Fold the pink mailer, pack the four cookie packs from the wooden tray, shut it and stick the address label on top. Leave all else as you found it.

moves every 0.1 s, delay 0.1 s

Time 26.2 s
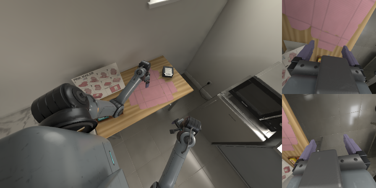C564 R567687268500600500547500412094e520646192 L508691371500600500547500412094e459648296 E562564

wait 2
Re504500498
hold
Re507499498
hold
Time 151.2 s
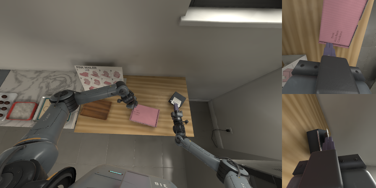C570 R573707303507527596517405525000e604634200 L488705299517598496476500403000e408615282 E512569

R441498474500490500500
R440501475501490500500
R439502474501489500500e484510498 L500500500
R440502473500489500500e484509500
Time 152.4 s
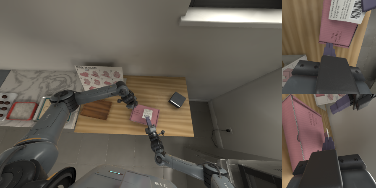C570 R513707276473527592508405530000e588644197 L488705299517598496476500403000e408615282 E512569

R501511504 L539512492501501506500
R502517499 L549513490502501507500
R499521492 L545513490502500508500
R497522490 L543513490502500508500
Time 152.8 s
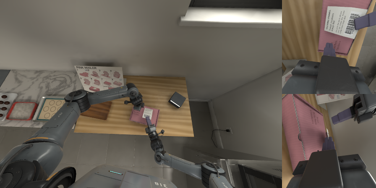C570 R513713276473527592508405530000e584646196 L504710295508600497475500403000e433619283 E512569

R498520493 L542513490502501507500
R499512497 L526520494502501504500
L508526498
R499500500 L498522500
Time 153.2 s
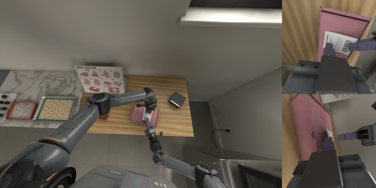C570 R513720274473527592508405530000e579647195 L518718292500600500474500403000e451621279 E512569

R500500500 L499513501
L500510500
R500500500500500500513 L500508500
hold
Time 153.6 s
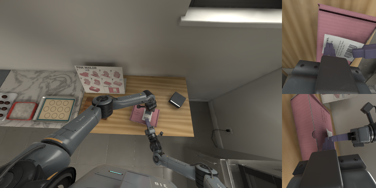C570 R513720274473527592508405530000e580647195 L518724292500600500474500403000e452622278 E512569

L500504500
hold
hold
hold
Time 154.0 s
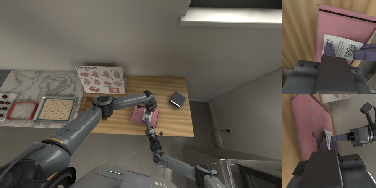C570 R513720274473527592508405530013e580647195 L518724292500600500474500404000e452622278 E512569

R499499497499500500500
R496498484494503501500
R493499471487505501496
R492505466483504502500e512496489
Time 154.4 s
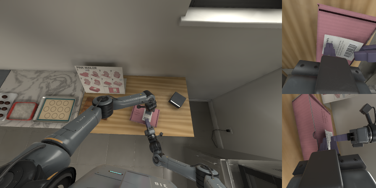C570 R512719271474530592509406534013e581647193 L518724292500600500474500404000e452623278 E512569

R493512472481503504500
R495524483482500505497
R497530495484498506500
R496522504490498504500
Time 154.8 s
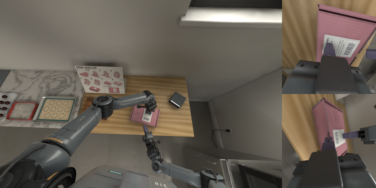C570 R508727259474555580516421559001e585645190 L518724292500600500474500404000e452622278 E512569

R493509508 L499504499
R495502505499499500500 L498504496
R499500502 L497504491e497501500
L495505483
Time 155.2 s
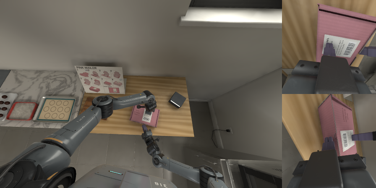C570 R506731261472559576517425564001e584646192 L518724292500600500474501403000e452623278 E512569

L493505476
R500500500 L492505473
L492504472
L492504472
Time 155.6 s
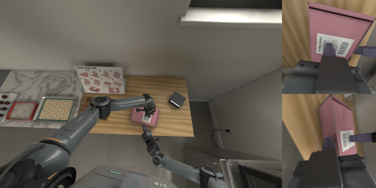C570 R506731261472559575517426565001e584646192 L516725284501600502474502403000e447625277 E512569

L492504474
L492504474
L492504476
L494504483
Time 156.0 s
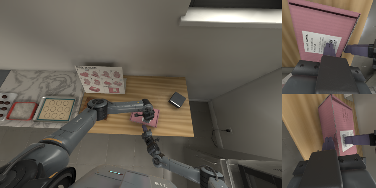C570 R506731261472559575517426565000e584646192 L513725274501600502474502403000e443628275 E512569

hold
L498503495
hold
hold
L498498496
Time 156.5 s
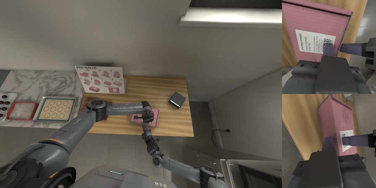C570 R506731261472559575517426565001e584646192 L512725272500600501474502403000e442628274 E512569

R501498500500500501500 L497490496499500500540
R507492493498500501500 L495475501499499500540
R516484486496501500540 L489465504500498500540e485490512
R526479483495503500540 L471467508501496498540e466482519
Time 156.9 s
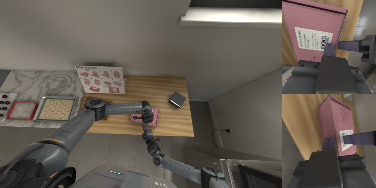C570 R507729260471560575518427565001e587645192 L511720271500600500474500403000e440627276 E512569

R533475485494506499540 L451473511501493497540e445479517
R539471489492510497540 L440476512501492497540e433480507
R547468490491513496540 L440477512501492497540
R551467490490514495540e530477489 L441478513501492497539
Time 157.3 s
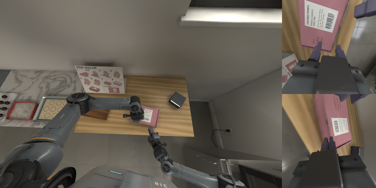C570 R524716253482569570524434571021e605634185 L489705276505600503485503401062e411617281 E512569

R551467490490515495540e527477491 L441478513501492496500
R550467490491515495540e524477491 L441478512501492496500
R547470489491513495537e520478492 L445479511501493497500
R530481494494509496500e511488496 L467487507501496498500
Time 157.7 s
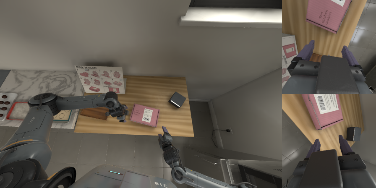C570 R546701248501580560535443574078e616623181 L463695281510599505497506400094e382604272 E512569

L490496503
hold
L500501500
hold
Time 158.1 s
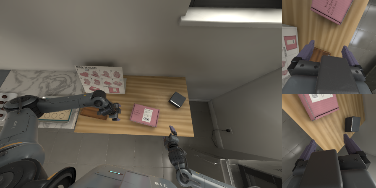C570 R551698247506582557538445574094e617623181 L458693283511599506499506400094e379602271 E512569

hold
hold
hold
hold
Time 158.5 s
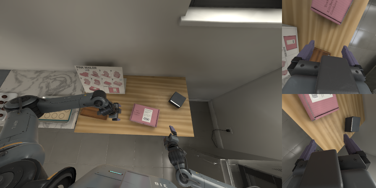C570 R551698247507582557538445574094e617623181 L458693283511599506499506400094e379602271 E512569

hold
hold
hold
hold
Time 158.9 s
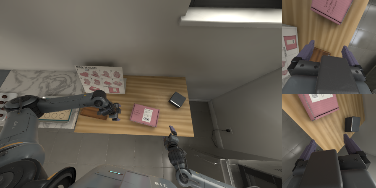C570 R551698247507582557538445574094e617623181 L458693283511599506499506400094e379602271 E512569

done
